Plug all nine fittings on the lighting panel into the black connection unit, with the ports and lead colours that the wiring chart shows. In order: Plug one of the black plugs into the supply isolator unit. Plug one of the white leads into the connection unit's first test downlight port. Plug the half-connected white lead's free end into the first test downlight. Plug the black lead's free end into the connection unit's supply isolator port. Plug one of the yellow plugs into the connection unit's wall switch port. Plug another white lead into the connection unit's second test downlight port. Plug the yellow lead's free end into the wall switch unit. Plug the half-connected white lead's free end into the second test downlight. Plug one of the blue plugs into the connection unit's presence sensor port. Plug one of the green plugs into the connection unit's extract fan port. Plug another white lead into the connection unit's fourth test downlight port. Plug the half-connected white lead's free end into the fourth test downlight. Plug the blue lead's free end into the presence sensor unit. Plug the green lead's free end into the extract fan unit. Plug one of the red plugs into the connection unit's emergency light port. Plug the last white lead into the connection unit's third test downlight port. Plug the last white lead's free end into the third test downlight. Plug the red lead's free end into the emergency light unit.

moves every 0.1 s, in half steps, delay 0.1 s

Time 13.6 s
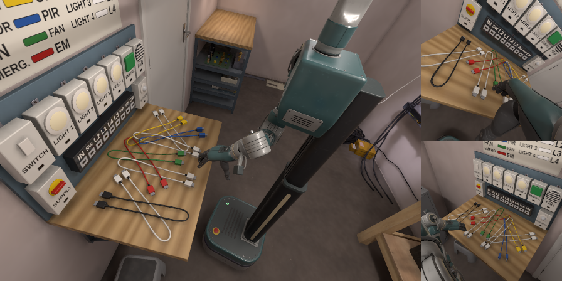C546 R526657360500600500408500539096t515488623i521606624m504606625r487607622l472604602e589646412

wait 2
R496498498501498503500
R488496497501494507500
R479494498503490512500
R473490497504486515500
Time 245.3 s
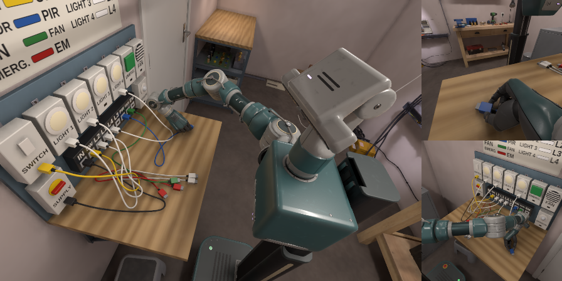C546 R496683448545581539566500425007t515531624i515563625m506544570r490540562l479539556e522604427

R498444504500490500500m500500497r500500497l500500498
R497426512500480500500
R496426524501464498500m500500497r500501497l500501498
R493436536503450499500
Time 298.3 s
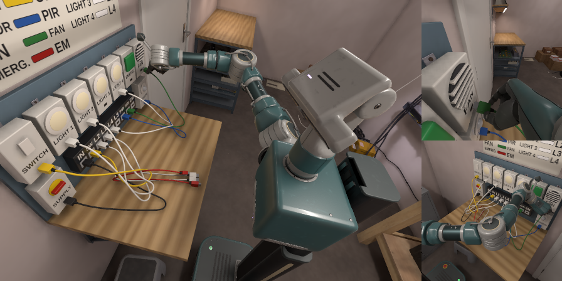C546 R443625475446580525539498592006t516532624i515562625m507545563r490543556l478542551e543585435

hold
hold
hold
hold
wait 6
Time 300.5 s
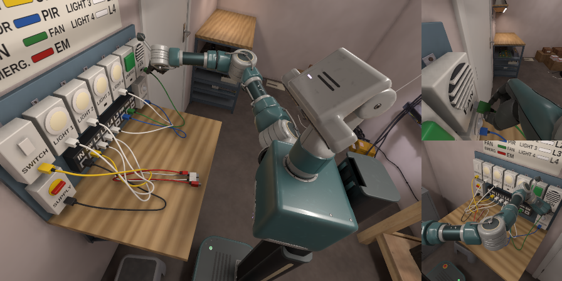C546 R443625475446580525539498592007t516532625i515562625m507545563r490543556l478542551e543585435

hold
hold
hold
hold
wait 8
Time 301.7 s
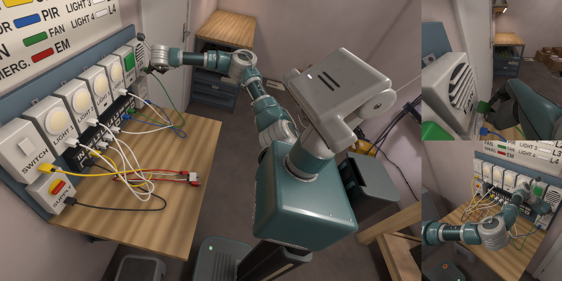C546 R443625475446580525539498592007t516532625i515562625m507545563r490543556l478542551e543585435

hold
hold
hold
hold
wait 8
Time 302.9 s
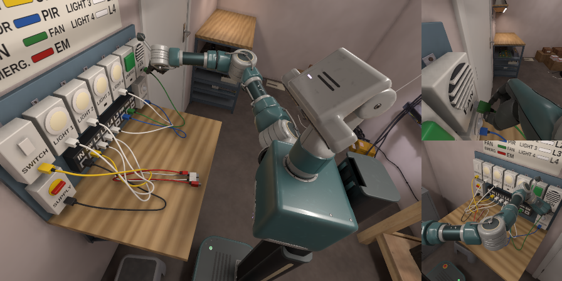C546 R443625475446580525539498592007t516532625i515562625m507545563r490543556l478542551e543585435

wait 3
R501498498499500497500
R501498498498498495500
R501498498498496490500
R502498496497496488500
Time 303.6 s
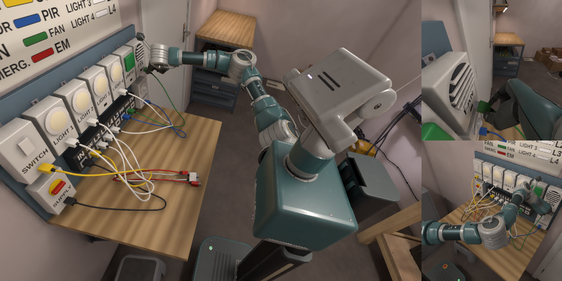C546 R443626476448582524539498592008t516531625i515563625m507545563r490543556l478542551e542584435

R501498498497496488500
R501498498497496488500
R501498498497496488500
R501498498497496488500
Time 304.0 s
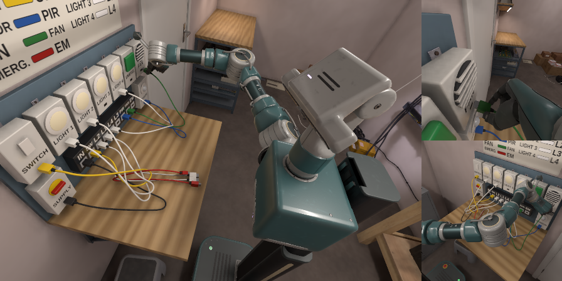C546 R443626476455587520536497593008t516531625i515563625m507545563r490543556l478542551e539583434

R501498498497496486500
R501498498497496486500
R501498498498496488500
R501500498499498493500
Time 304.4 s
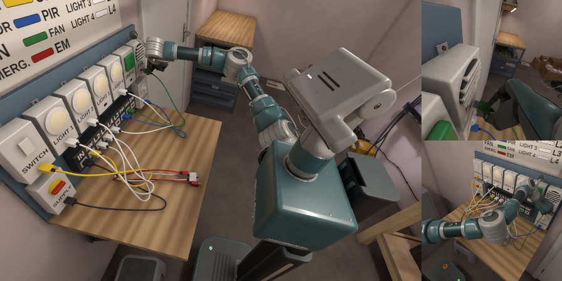C546 R443626476463591517532496595008t516531625i515563625m507545563r490543556l478542551e536582432

hold
hold
hold
hold
hold
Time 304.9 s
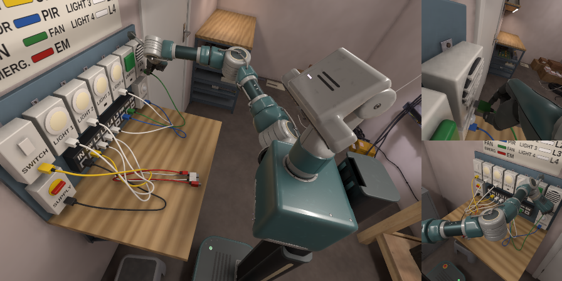C546 R443626476464592516532496595008t516531625i515563625m507545563r490543556l478542551e536582432

hold
hold
hold
hold
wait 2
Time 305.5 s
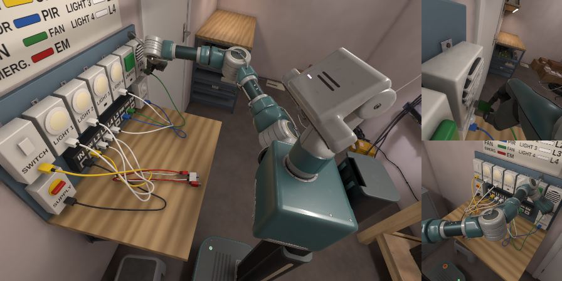C546 R443626476464592516532496595008t516531625i515563625m507545563r490543556l478542551e536582432

hold
hold
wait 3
R498500499499496497500
R496500500498492495500
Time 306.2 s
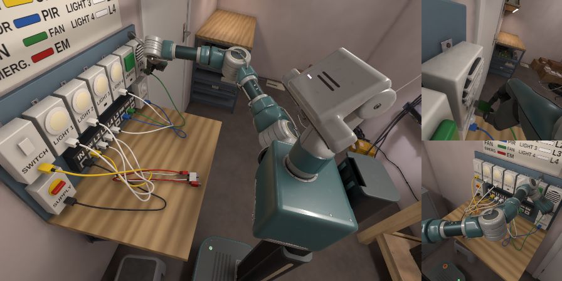C546 R443626476465592516532496595008t516531625i515563625m507545563r490543556l478542551e536582432

R496500500
hold
R499498497
R497498497t500524490
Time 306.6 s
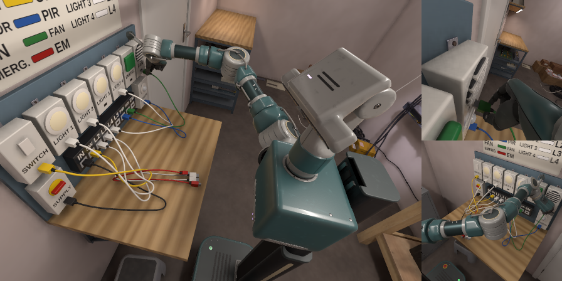C546 R442627476466593514528496596008t516531625i515563625m507545563r490543556l478542551e535582431

R492498499
R490498498
hold
R497496497
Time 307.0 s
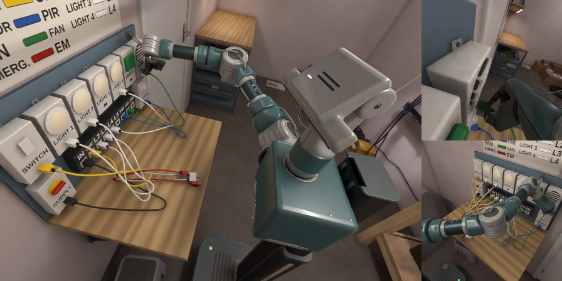C546 R441627477466593514529496596008t514531624i515563626m507545563r490543556l478542551e533583431

hold
Rt503524492
hold
hold
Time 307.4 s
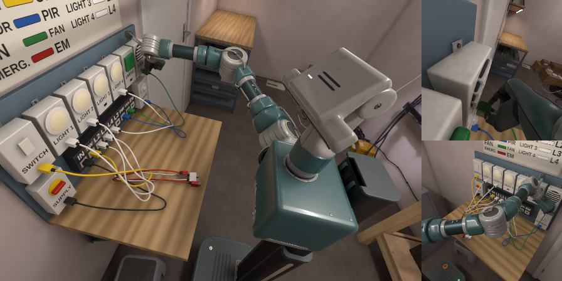C546 R440627477466593514529496596008t514531624i515563626m507545563r490543556l478542551e533583430

hold
R501496494502498510500t504524491
R502496494504498517500t506534485i506467484
R504496495504498521500t507536484i507465482
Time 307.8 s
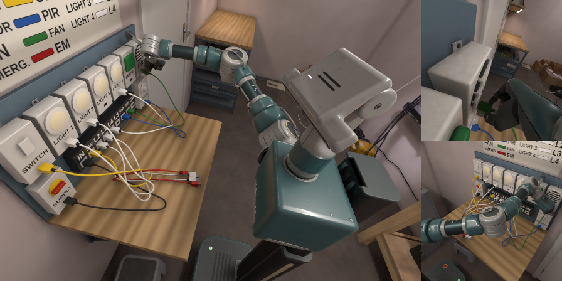C546 R441627477463592514528496596008t514531624i515563626m507545563r490543556l478542551e535583432

R502494494503498523500t506537483i507464481
R503492493505498524500
R503492493505498524500t507537482
R501492494505498524500
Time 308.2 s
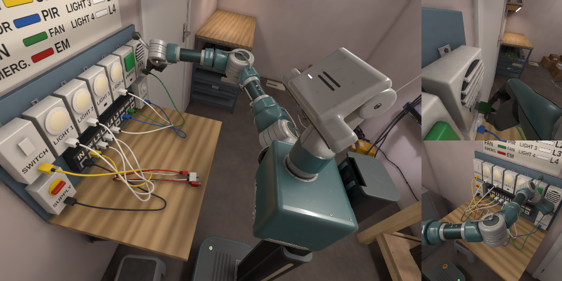C546 R441626477450585517528498596007t514532624i515563625m507545563r490543556l478542551e542585435

R498492495504496521500
R495492491503498514500
R490494489
R482494486
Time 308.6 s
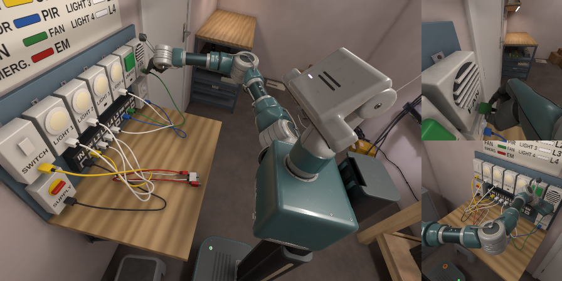C546 R441626477441578518528499596007t513532624i515563626m507545563r490543556l478542551e545587437

R478494482
R475494478t510535483
R473496477
R476498481
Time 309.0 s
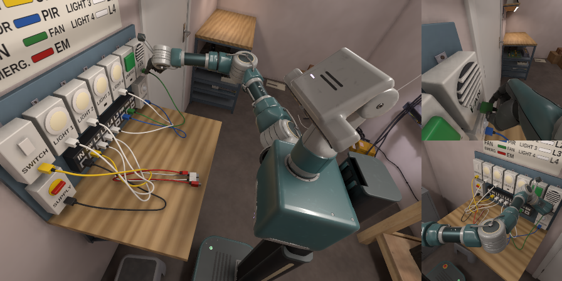C546 R438626475440578519528499596006t514534624i515565626m507545563r490543556l478542551e542586435

R479498482t506531485
R478498482
Rt507529486
R487498490t505532484e503496499
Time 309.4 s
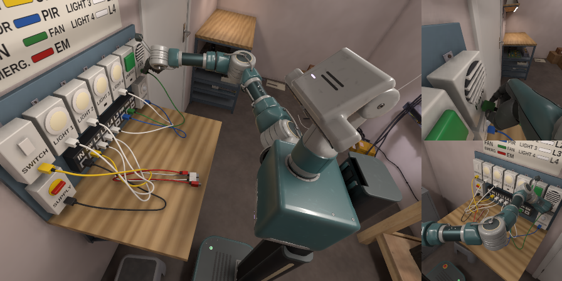C546 R437626474441578520529498596005t514537623i514568626m507545563r490543556l478542551e541586435

R494498499e510498502
R501498507e513504506
R504498511e519506506
R503500508e511506505
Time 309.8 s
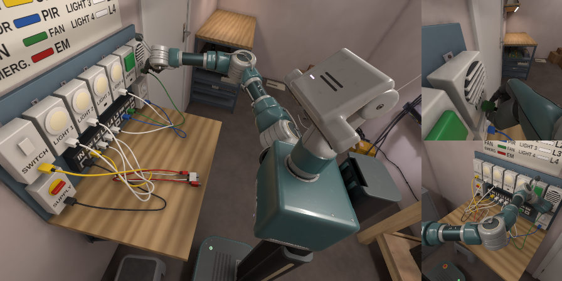C546 R438625475440578519528499596005t514537623i515568626m507545563r490543556l478542551e542586435

Re504502502
hold
hold
R499498497t506525489i506468488
